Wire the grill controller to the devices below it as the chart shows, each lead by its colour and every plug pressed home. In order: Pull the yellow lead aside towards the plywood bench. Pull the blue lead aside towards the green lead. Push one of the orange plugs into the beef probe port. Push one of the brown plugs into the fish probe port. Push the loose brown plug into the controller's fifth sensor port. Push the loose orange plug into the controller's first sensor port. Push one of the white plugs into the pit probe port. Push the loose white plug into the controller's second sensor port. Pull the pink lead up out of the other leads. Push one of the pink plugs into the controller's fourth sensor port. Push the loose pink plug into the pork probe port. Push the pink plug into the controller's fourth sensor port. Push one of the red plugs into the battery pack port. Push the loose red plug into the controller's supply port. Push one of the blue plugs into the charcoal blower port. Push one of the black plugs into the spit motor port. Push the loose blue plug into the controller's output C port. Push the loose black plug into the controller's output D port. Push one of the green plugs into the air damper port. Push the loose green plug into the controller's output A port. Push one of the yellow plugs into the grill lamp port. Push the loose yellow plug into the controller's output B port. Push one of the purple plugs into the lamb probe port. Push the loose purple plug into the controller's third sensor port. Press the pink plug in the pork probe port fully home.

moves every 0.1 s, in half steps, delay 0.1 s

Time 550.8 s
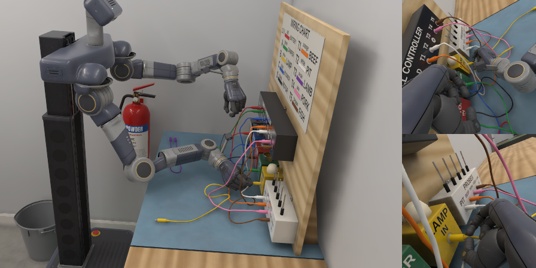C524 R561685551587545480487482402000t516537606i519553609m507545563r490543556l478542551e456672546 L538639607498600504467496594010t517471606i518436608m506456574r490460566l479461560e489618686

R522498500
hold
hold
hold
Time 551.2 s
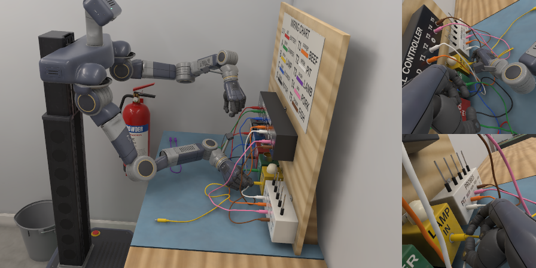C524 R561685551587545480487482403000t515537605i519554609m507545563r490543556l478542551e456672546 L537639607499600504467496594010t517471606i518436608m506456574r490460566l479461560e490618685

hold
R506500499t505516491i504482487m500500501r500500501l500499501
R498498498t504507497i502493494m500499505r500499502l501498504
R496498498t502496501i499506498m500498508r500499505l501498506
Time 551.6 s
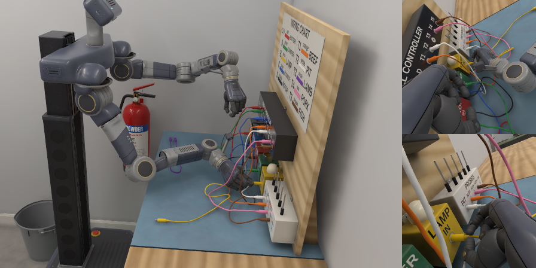C524 R561685551587545480487482402000t515537605i519554609m507545563r490543556l478541551e456672546 L538639607498600504467496594010t517471606i518436608m506456574r490460566l479461560e490618685

Rt502492501i499511499m500500506r500498505l501498506
Rt501490502i498512500m499500507r500499504l500499502
R494496501t501494501i499506501m499501507l500500502
R487490505t500498500m499501507r500500502l500500502
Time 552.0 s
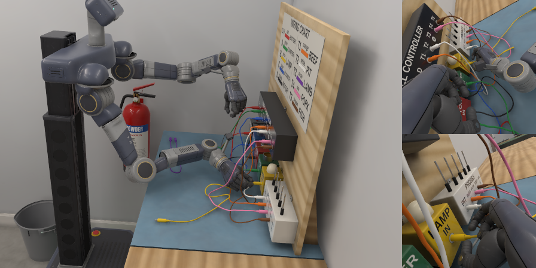C524 R561684551587545481487482402010t517529607i518565608m506543572r490541562l478539557e455673546 L538639607498600504467496594010t517471606i518436608m506456574r490460566l479461560e490618686

R479484508t500501500m500501505r500500502
R475478514488502501500m500500501r500500502l501500502
R472474519474504502500m500500498r500500502
R467470529462502502500e508496505
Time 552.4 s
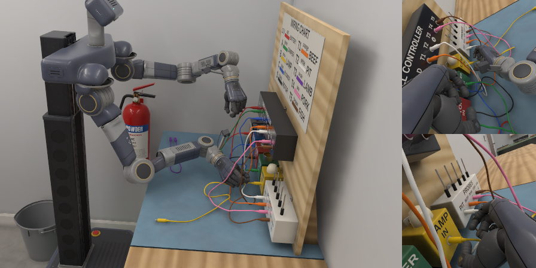C524 R556681553587544477487476404010t518529607i518565608m506544577r490541565l479539559e453674546 L538639607498600504467496594010t517471606i518436608m506456574r490460566l479461560e490618686

R460466538453498504500m500500498r500499501e504496500
R449456551449494503500e494502497
R440448563453488506500e484508495
R433444568463480509500e477512490
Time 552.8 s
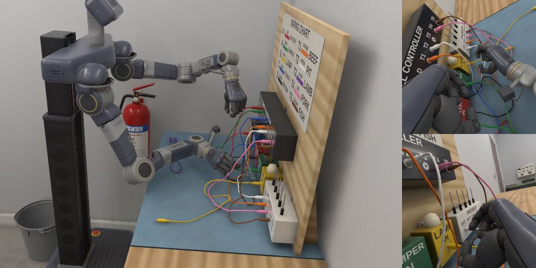C524 R547672563586537465491444418009t518530607i518565608m506544574r490540566l479539560e453674546 L538639607498600504467496594010t517471606i518436608m506456574r490460566l479461560e489618686

R429442570471476507500t500499500i500501500e471514485
R424440565482472504500e469514487
R424440563492470503500e467514489
R426444557498470502500e469512491
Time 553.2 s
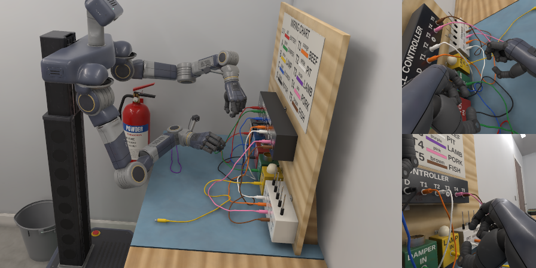C524 R529658580591536478511430430011t518529607i518566608m506544574r490540566l479539560e445678543 L538639607498600504467496594010t517471606i518436608m506456574r490460566l479461560e489618686

R431450550502470502500e473510491
R442458537506474501500e476508494
R455468526506480499500e484504495
R477482514504490498500e492502497
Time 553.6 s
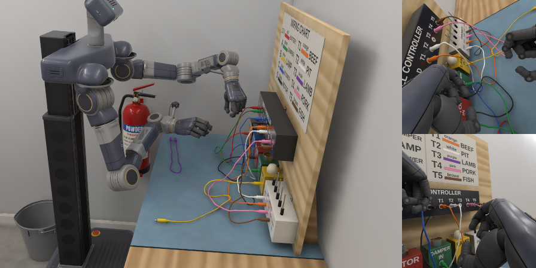C524 R518649589593537495524432431011t518529607i518566608m506544574r490540566l479539560e440680542 L538639607498600504467496594010t517471606i518436608m506456574r490460566l479461560e489618686

R491494505e498500500
hold
hold
hold
B499495500
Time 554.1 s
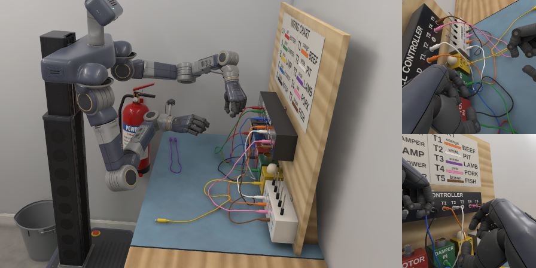C524 R516648590593537498526432431011t518529607i518566608m506544574r490540566l479539560e439680542 L538639607498600504467496594010t517471606i518436608m506456574r490460566l479461560e489618686

B497487500
B495478500
B493470499
B491462499
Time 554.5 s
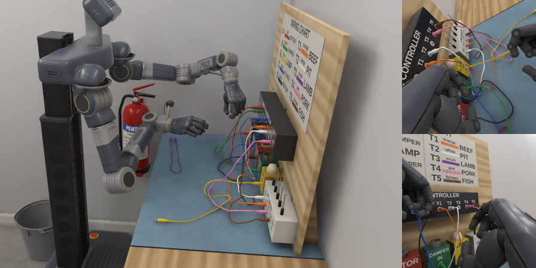C524 R514648584593537498526432431011t518529607i518566608m506544574r490540566l479539560e438680536 L537639601498600503467496594010t517471606i518436608m506456574r490460566l479461560e488618681

B489455499
R498500498 B488449499
B487443498
B485439498
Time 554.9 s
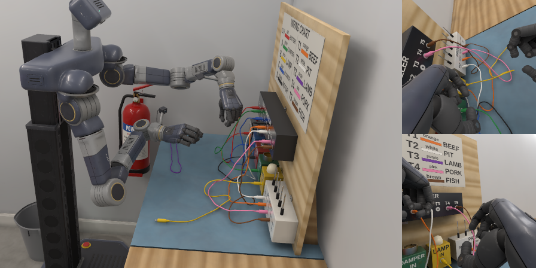C524 R508648563593537498526432431011t518529607i518566608m506544574r490540566l479539560e432680517 L531639580498600504467496594010t517471606i518436608m506456574r490460566l479461560e483618661

B485436499
B485434499
B484433498
B484434498
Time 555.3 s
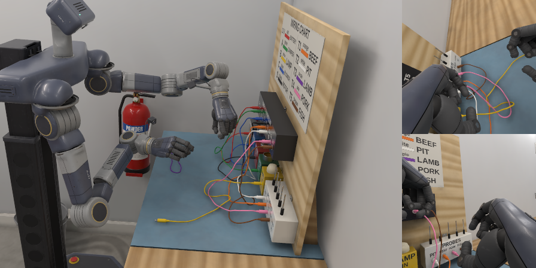C524 R499648530593537497525432431011t518529607i518566608m506544574r490540566l479539560e422680482 L522639547498600504468496595010t517471606i518436608m506456574r490460566l479461560e474618626

B485436498
B486439499
B486443499
B487448499
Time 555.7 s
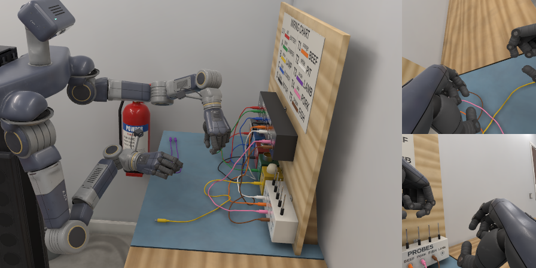C524 R492648505593537497525432431011t518529607i518566608m506544574r490540566l479539560e416680461 L515639522498600504468496595010t517471606i518436608m506456574r490460566l479461560e468618604

B489454499
B491462499
B493470499
B495478499
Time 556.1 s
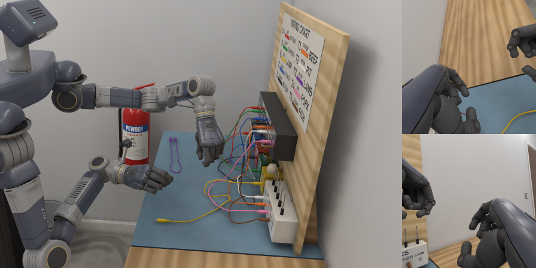C524 R487648486593537497525432431011t518529607i518566608m506544574r490540566l479539560e410680441 L509639502498600504469496595010t517471606i518436608m506456574r490460566l479461560e462618584

B497486500
hold
hold
hold
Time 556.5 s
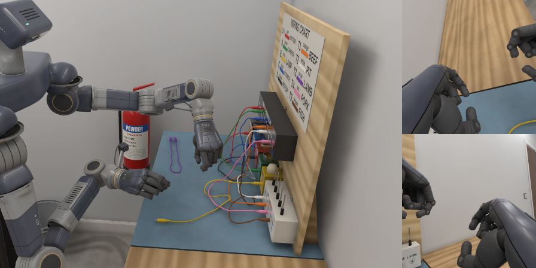C524 R485648481593537497525432431011t518529607i518566608m506544574r490540566l479539560e408680434 L508639497498600504468496595010t517471606i518436608m506456574r490460566l479461560e461618577

hold
hold
R497498494 L494500497500498500500
R500496476500502500500 L484508503500488500500
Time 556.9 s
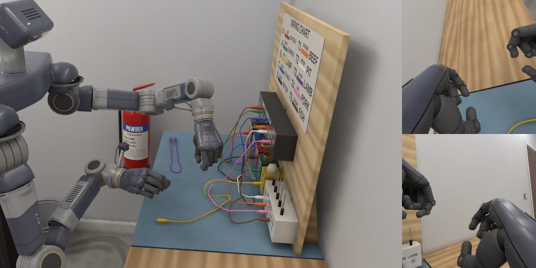C524 R486648481593537497525432431011t518529607i518566608m506544574r490540566l479539560e408680434 L508639498498600504468496595010t517471606i518436608m506456574r490460566l479461560e461618577

R504492456500504498500 L471518509500476500500
R504486434500506498500e475496462 L457526514500462500500
R506482416500508498500e477488450 L446530515500452498500
R509480400498510496500e471484443 L443534513500448498500
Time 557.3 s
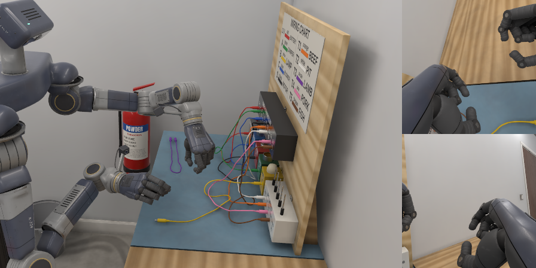C524 R487646470593536494522432430011t518529607i518566608m506544574r490540566l479539560e404680429 L501644500498600503448496585010t517471606i518436608m506456574r490460566l479461560e458622583

R510480392498512496500e467480441 L443536513500446500500
R510482390500512498500e467476443 L445536513500442500500
R510482392500512498500e467474447 L447534513498442500500
R507482400500510496500e468476455 L449534513498442500500
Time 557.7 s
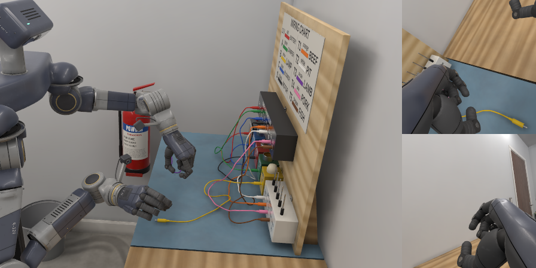C524 R490642446593534486514431429011t518529607i518566608m506544574r490540566l479539560e396675416 L489652503498600502418497557010t517471606i518436608m506456574r490460566l479461560e455625590

R506482410500510496500e469480463 L451534513500442500500
R505484426500508498500e478482474 L455532512502444500500
R505488444500506500500 L457532510500444500500
R501494470 L461532508500442500500e516502453
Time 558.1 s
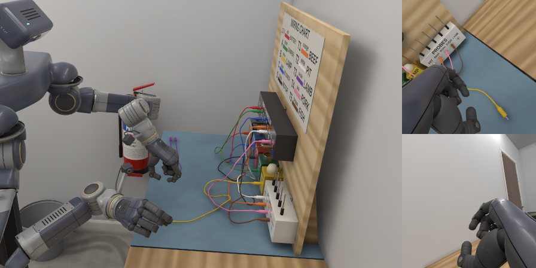C524 R491638428592532480508431428011t518529607i518566608m506544574r490540566l479539560e389670407 L479659506498600500401498517010t517471606i518436608m506456574r490460566l479461560e456627588

R499498492498502498500 L463530509502442500500e522470454
R498498502 L465528509502442500500e524450454
L467526509500442500500e521448452
L471526509500442500500e517454451
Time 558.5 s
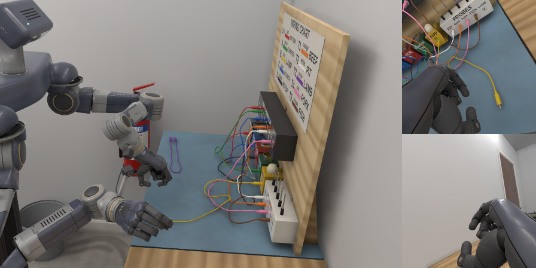C524 R492638425592532479507431428011t518529607i518566608m506544574r490540566l479539560e388670406 L471666508499600499404499474010t517471606i518436608m506456574r490460566l479461560e460623578

L473526508502444500500e513456445
L475524506502444500500e511458447
L479522506500442500500e505462450
L481522506500442500500e502462452
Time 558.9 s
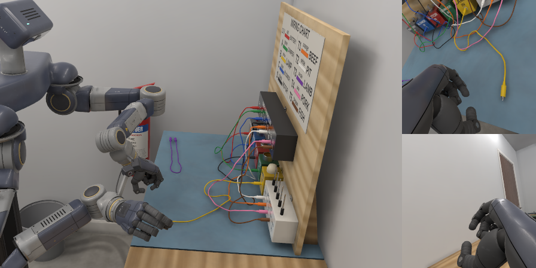C524 R492638425592532479507431428011t518529607i518566608m506544574r490540566l479539560e388670406 L466672509500600500423499436010t517471606i518436608m506456574r490460566l479461560e463613567

L484520504500444500500e500462456
L488518503500448500500e498466460
L490518503500454500500e497474468
L494518503500468500500e498484480
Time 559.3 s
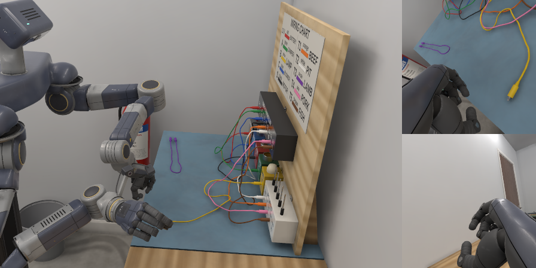C524 R492638425592532479507431428011t518529607i518566608m506544574r490540566l479539560e388670406 L463677510500600500456500410010t517471606i518436608m506456574r490460566l479461560e463605558

L496520504500480500500e499496488
L496512502
hold
L498500502
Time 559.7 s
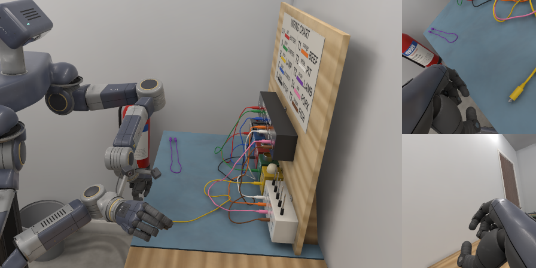C524 R492638425592532479507431428011t518529607i518566608m506544574r490540566l479539560e388670406 L462680510500600500468500405010t517471606i518436608m506456574r490460566l479461560e463603554

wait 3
R498498504
L500498504
R498498504
hold
hold
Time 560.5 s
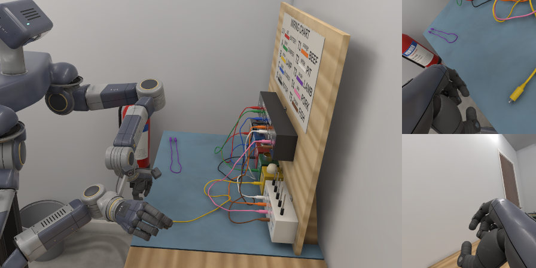C524 R492638425592532479507431428011t518529607i518566608m506544574r490540566l479539560e388670406 L462680510500600500468500405010t517471606i518436608m506456574r490460566l479461560e463603555

hold
R495480512500500498500 L511504495500498500500e499490492
R492460521500498496500 L525510490e496478480
R491442529499496492500 L536516485500496500500e493472469
R491428533497496490500 L542522482500494500500e495488469
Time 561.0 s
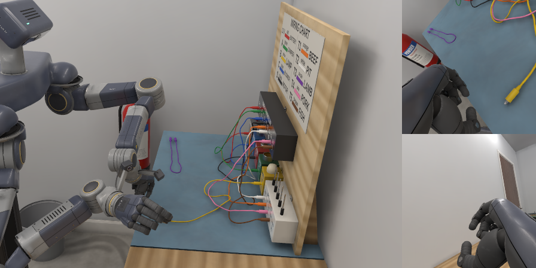C524 R491634427593530479507431428011t518529607i518566608m506544574r490540566l479539560e391670407 L465681509500600500469500405010t517471606i518436608m506456574r490460566l479461560e462601552

R488416539497496490500 L546530482498494500500e499514472
R486410545497496488500 L544540484498494500500
R488412543497496488500e582472508 L529546491
R488420539499496488500e576466507 L513542495
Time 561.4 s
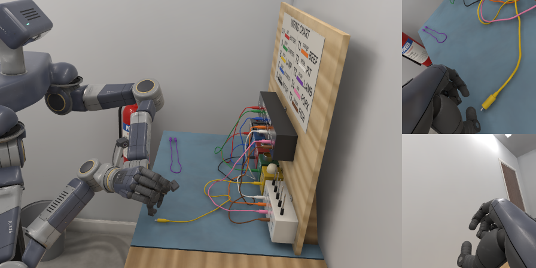C524 R489616435596523482503429429011t518529607i518566608m506544574r490540566l479539560e405668408 L475688505499600500473500404010t517471606i518436608m506456574r490460566l479461560e462603546

R489436531499498490500e562470508 L502534498
R490452523499498492500e547476508 L500524500
R495472514 L498518502
L498512502e502522502
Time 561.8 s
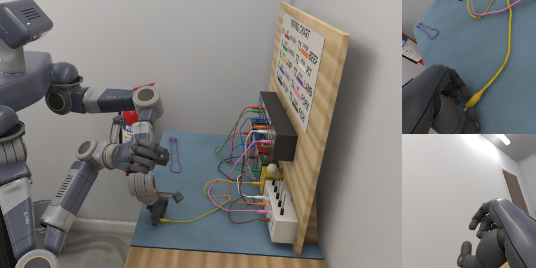C524 R487602442597516484500429430011t518529607i518566608m506544574r490540566l479539560e419661410 L477696504500600500473500404010t517471606i518436608m506456574r490460566l479461560e462608544

hold
hold
hold
Lt500496500i500504500
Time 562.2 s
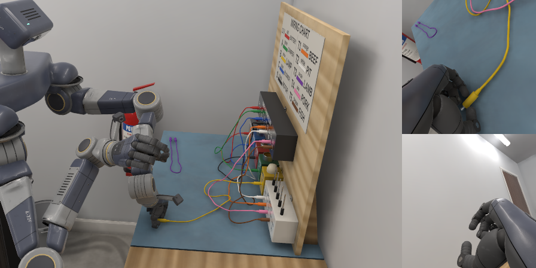C524 R487601443598515484500429430011t518529607i518566608m506544574r490540566l479539560e420660410 L477698504500600500473500404009t517471606i518436608m506456574r490460566l479461560e462610544

Lt500495500i500505500
hold
Li500505500
Lt500498500
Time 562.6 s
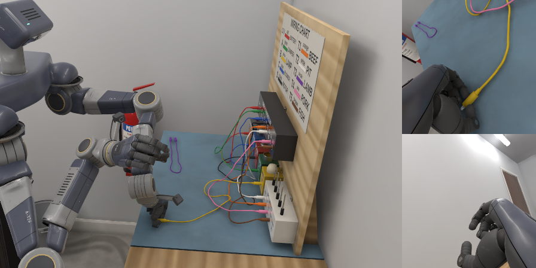C524 R487601443598515484500429430011t518529607i518566608m506544574r490540566l479539560e420660410 L477698504500600500473500404003t517466606i518440608m506456574r490460566l479461560e462610544

Lt500500499i500502499
Lt501493495i501507495m500500497r500500498l500500498
Lt502487492i503513492r500500497l501500497
Lt502486492i503513492m500500497r500500497
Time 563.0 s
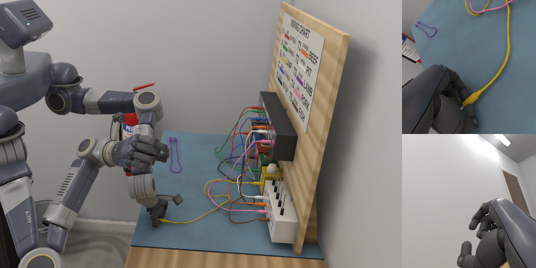C524 R487601443598515484500429430011t518529607i518566608m506544574r490540566l479539560e420660410 L477698504500600500473500404000t517465605i519443606m506456572r490460565l478460558e462610544

R496498504 Lt502485493i503514493m500500497r500500497l501499498
Lm500500497r500500497l500500498
Lm500500497r500500497l500500498
Li503514491m500500497r500500497l500500498
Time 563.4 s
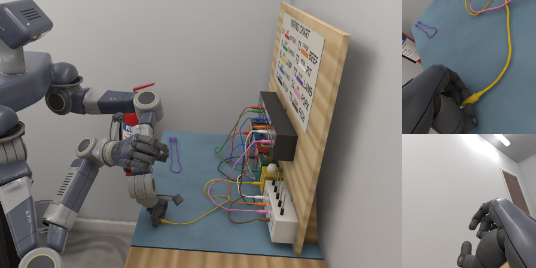C524 R487601443598515484500429430011t518529607i518566608m506544574r490540566l479539560e420660410 L477698504500600500473500404000t517464605i519444607m507456569r490460561l479460555e462610544

L498498502
L500486502m500500497r500499497l500499498
L500474502
L500466500500504500500
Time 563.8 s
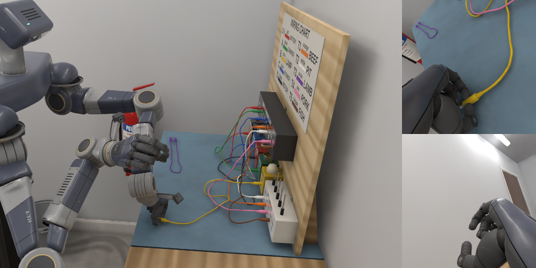C524 R487601443598515484500429430011t518529607i518566608m506544574r490540566l479539560e420660410 L478696504500600500473500404000t517464605i519444607m507456565r490460558l478459553e462610544

L502464500500510500500m500499498r500499499l500499498
L506466501500520500500
L506470501500528500500
L508470499500532500500t503486492r499498499e499470514
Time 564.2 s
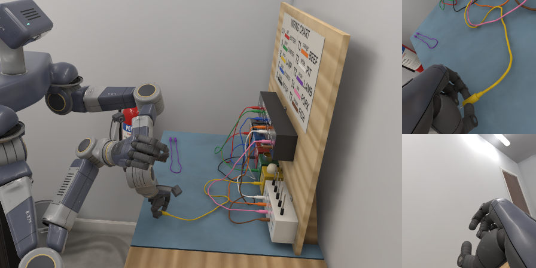C524 R487601443598515484500429430011t518529607i518566608m506544574r490540566l479539560e420660410 L479689504500600500463500407000t517464605i519444607m507455563r490459557l478458551e462605547

L508470499500536500500e497464514
L510470497500536500500e496466518
L512470497500536500500e496470520
L514470497498536500500
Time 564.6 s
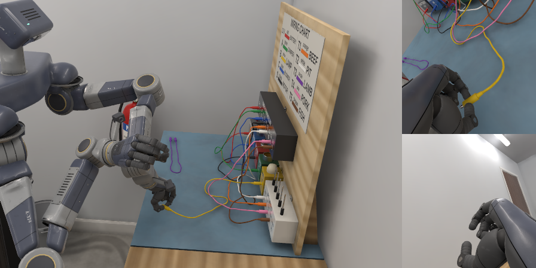C524 R487601443598515484500429430011t518529607i518566608m506544574r490540566l479539560e420660410 L481682503499600500439500420000t517464605i519444607m507455563r490457556l478458551e461598550

L514472497498536500500
L514474497500538500500
L514474495500538500500
L515474493498536500500e494476526
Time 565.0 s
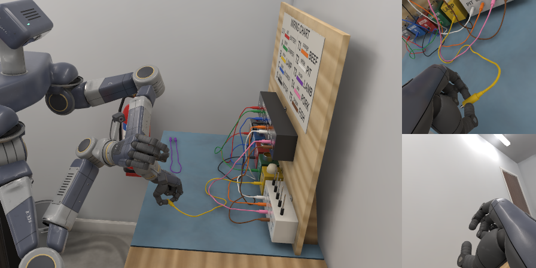C524 R487601443598515484500429430011t518529607i518566608m506544574r490540566l479539560e420660410 L485676501499600500417499444000t517464605i519444607m507455563r490457556l478458551e460591557

L517476494498536500500e492472525
L518476496500536500500e493480528
L518476496500536500500e495488532
L517478494498536500500e493488531
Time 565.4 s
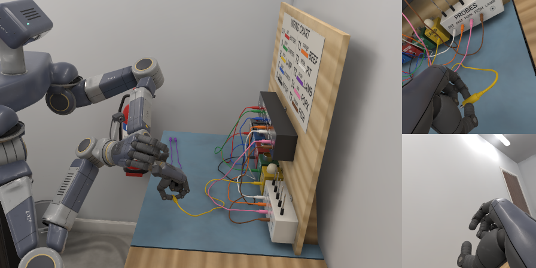C524 R487601443598515484500429430011t518529607i518566608m506544574r490540566l479539560e420660410 L489670500498600500405499469000t517464605i519444607m507455563r490457556l478458551e459587563

L519480492498536500500e493490531
L519480492500538500500e493492530
L519480494500538500500
L517480494498536500500
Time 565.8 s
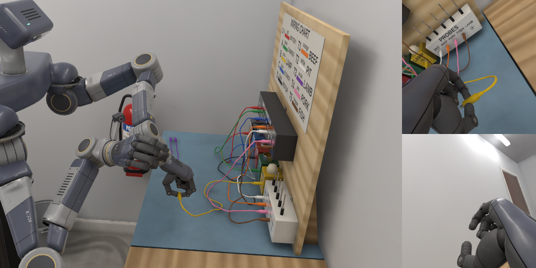C524 R487601443598515484500429430011t518529607i518566608m506544574r490540566l479539560e420660410 L493667498498600501400498493000t517464605i519444607m507455563r490457556l478458551e458585568

L517482492498536500500
L517484492500536500500e496502524
L517484492500536500500e496502522
L517484490498536500500e498506522
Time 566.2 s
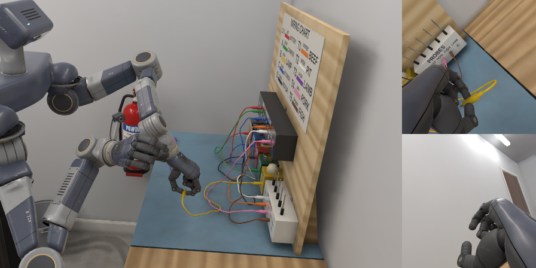C524 R487601443598515484500429430011t518529607i518566608m506544574r490540566l479539560e420660410 L497663496498600501402498521000t517464605i519444607m507455563r490457556l478458551e457585574

L515486491498536500500
L515486489500538500500t503486493
L513488491500538500500
L513488489498536500500
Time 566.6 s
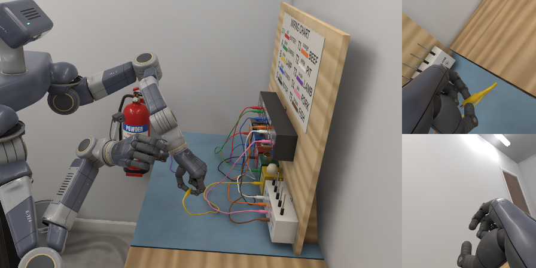C524 R487601443598515484500428430011t518529607i518566608m506544574r490540566l479539560e420660410 L501660493498600501412498547000t517464605i519444607m507455563r490457556l478458551e456587578

R498502504 L513490489500536500500
R499516516500498504500 L509490489500538500500e506526505
R497536534499494510500 L507490489500538500500e506528505
R497558552499492510500 L507492491500536500500e508532501
